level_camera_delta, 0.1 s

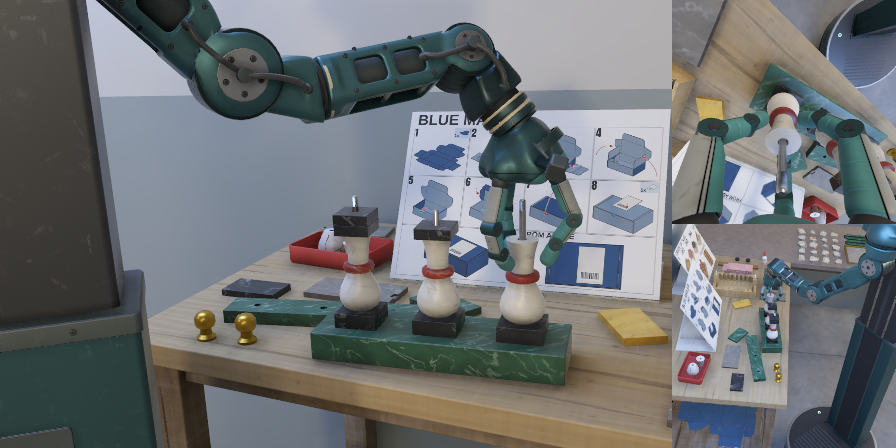R 206 281 877, 0 100 0, -94 0 35, 39, tips 0 -29 152, 23 14 152, -24 14 152. Base. Camera 428, -2 25 97, 100 6 0

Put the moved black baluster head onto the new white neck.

R500500500500500500504t500499501i501501500m498502501 B500500500
